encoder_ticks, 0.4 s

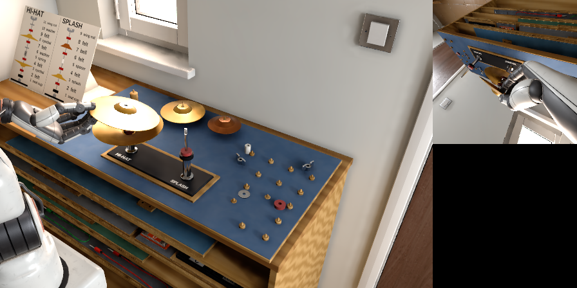R joints -67 2 133 -99 101 -76, 425 161 191, 79 -53 30, 24 -18 -95, 0, tips 22 63 175, 29 82 177, 6 84 177, -18 89 171, -40 83 155. Torso joints 365. Base. Camera -180 -644 752, 68 45 -58, 56 -83 2
1284,2066,3565,916,3202,1179,0,22,63,175,29,82,177,6,84,177,-18,89,171,-40,83,155,365,0,0,2048

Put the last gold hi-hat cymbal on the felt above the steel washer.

1289,2066,3566,948,3170,1190,0,24,83,166,29,71,173,6,80,175,-18,88,171,-40,83,155,366,0,0,2048
